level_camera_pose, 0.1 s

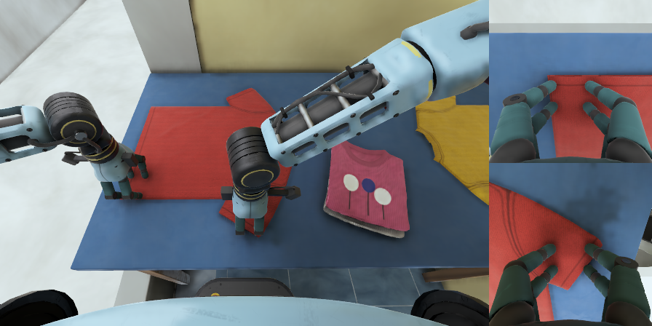R 11 463 171, 0 100 0, -1 0 -100, 40, tips 19 -28 131, 19 28 131, -19 28 131, -19 -28 131. L -274 463 247, 0 100 0, 0 0 100, 40, tips 19 28 131, 19 -28 131, -19 -28 131, -19 28 131. Base. Head 0 56. Camera 479, 0 83 56, 100 0 0
R503616293500600500499500400040t500500500i500500500m500500500r500500500 L431616312500600500500500600040t500500500i500500500m500500500r500500500 B500500500 E500500

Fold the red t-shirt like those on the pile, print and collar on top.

R503616293500600500499500400039t500501501 Lt500499500
